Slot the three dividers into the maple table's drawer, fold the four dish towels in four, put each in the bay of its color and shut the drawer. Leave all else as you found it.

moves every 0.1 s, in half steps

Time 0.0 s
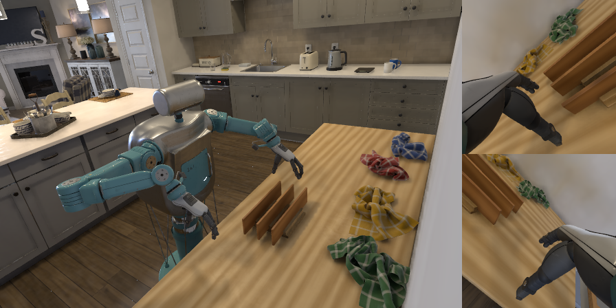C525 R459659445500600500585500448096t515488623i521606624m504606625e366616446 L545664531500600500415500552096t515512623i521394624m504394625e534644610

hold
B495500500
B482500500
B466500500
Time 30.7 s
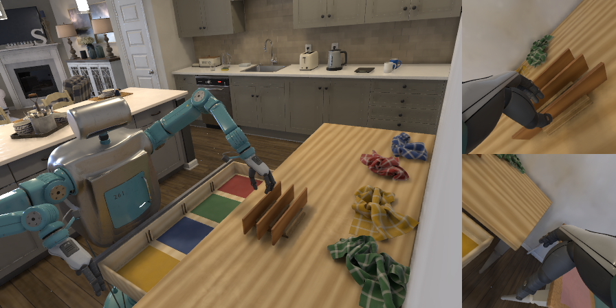C525 R383659400500600500582500442096t515488623i521606624m504606625e290616407 L515661498500600500419500558036t515479624i521427625m504427625e463586573

L505534485e519536492
L504534491e517534495
L501536496e515532501
L500538498e515534501
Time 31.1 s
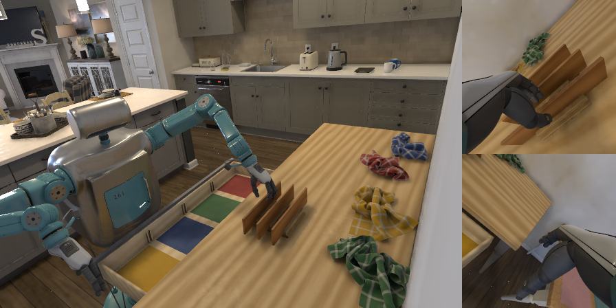C525 R383659400500600500582500442096t515488623i521606624m504606625e290616407 L515668496500600500419500559036t515479624i521427625m504427625e467593572

L500536500e510526500
L500526500e506514497
L500516500e504508497
hold
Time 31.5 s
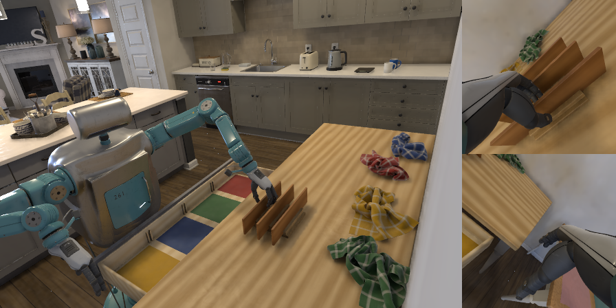C525 R384659400500600500582500442096t515488623i521606624m504606625e291616407 L515674496500600500419500559036t515479624i521427625m504427625e468597572

hold
hold
hold
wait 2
L498500500
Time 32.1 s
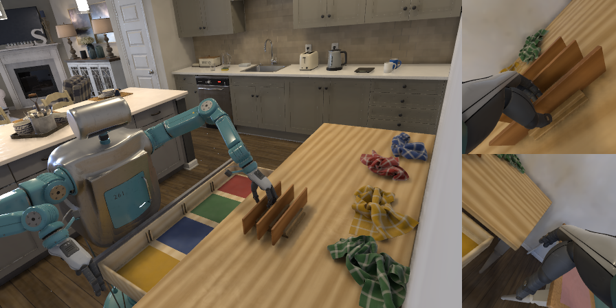C525 R383659400500600500582500442096t515488623i521606624m504606625e290616407 L515674496500600500419500559036t515479624i521427625m504427625e468597572

hold
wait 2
Lt500495500i500505500m500505500
hold
Lt500495500i500505500m500505500
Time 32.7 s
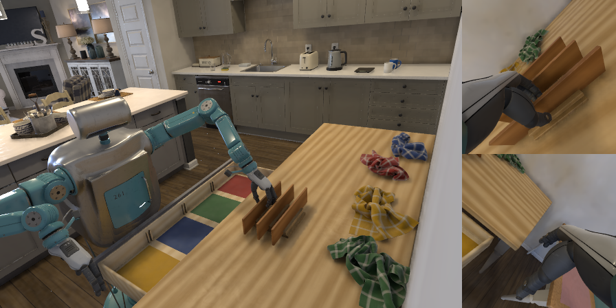C525 R383659400500600500582500442096t515488623i521606624m504606625e290616407 L515674496500600500419500559029t515475624i521431625m504431625e468597572

Lt500496500i500505500m500505500
Lt500496500i500505500m500505500
Lt500496500i500505500m500505500
Lt500496500i500505500m500505500
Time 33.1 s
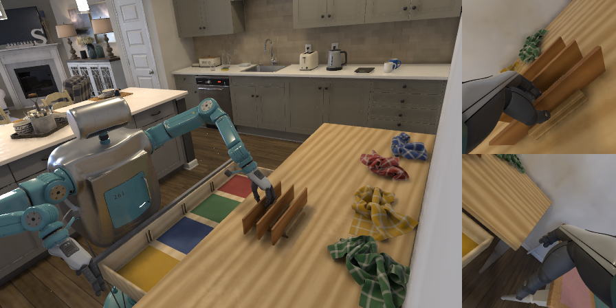C525 R383659400500600500582500442096t515488623i521606624m504606625e290616407 L515674496500600500419500559019t515471624i521437626m504437625e468597572

Lt500496500i500505500m500505500
Lt500496500i500506500m500505500
Lt500496500i500506500m500505500
Lt500496500i500506500m500505500
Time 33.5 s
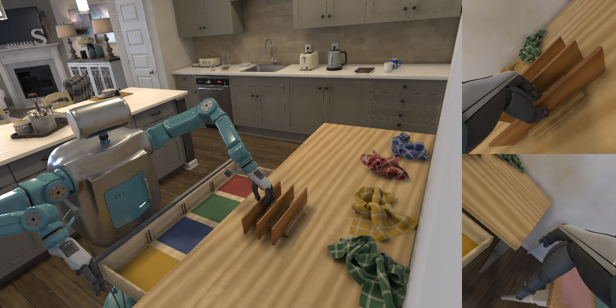C525 R383659400500600500582500442096t515488623i521606624m504606625e290616407 L515674496500600500419500559008t515466624i521443626m504443625e468597572

Lt500495500i500506500m500505500
Lt500500499i500501500m500503500
Lt501489496i500508496m500503498
Lt502479492i499514493m500505496
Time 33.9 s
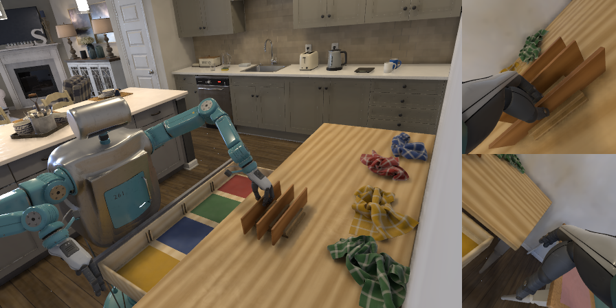C525 R383659400500600500582500442096t515488623i521606624m504606625e290616407 L515674496500600500419500559005t515466625i521446626m504446626e468597572

Lt503471488i498518491m500508495
Lt503473489
hold
Lt501473488m501506497
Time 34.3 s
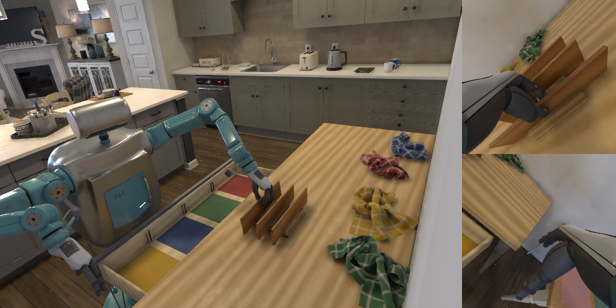C525 R384659400500600500582500442096t515488623i521606624m504606625e291616407 L515674496500600500419500558002t517465625i528448625m504447624e468597572

hold
hold
L498494500
L498488500t501472488i491517491
L498478500
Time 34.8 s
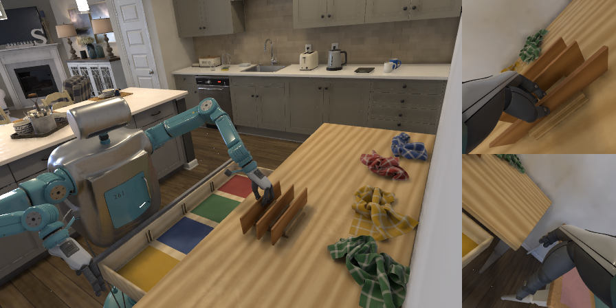C525 R384659400500600500582500442096t515488623i521606624m504606625e290616407 L515673496500600500419500558002t517465624i527448625m504447624e468597572

L498470500
L498466502
L499464504500502500500
L496468511500506500500t505473488i497517492m500508496
